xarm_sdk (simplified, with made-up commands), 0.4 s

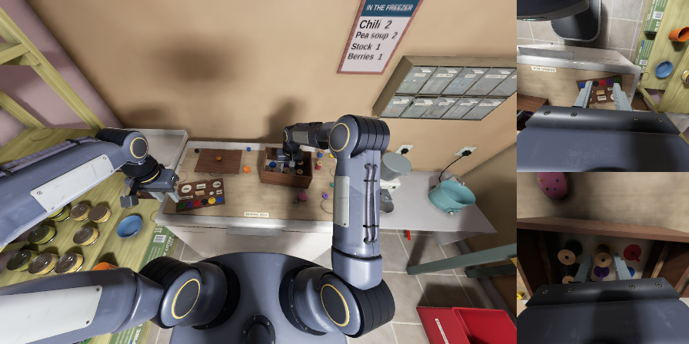R 569 -115 70, 0 0 -100, -5 100 0, 38. L 293 291 262, 0 -1 -100, 0 100 -1, 38. Base. Head 2 53. Camera 47 3 737, 60 2 -80, 4 -100 0
right.set_servo_cartesian([568.7, -115.5, 70.4, -179.8, -0.1, -176.9])
right.set_gripper_position(293)
left.set_servo_cartesian([293.2, 290.6, 262.3, -179.6, 0.0, 179.8])
left.set_gripper_position(292)
base.move(0.0, 0.0, 0.0)
head.move(2.1, 53.1)

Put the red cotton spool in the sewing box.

right.set_servo_cartesian([579.8, -147.6, 145.5, -179.9, 0.0, -176.9])
right.set_gripper_position(324)
left.set_servo_cartesian([293.0, 290.6, 262.3, -179.7, 0.0, 179.8])
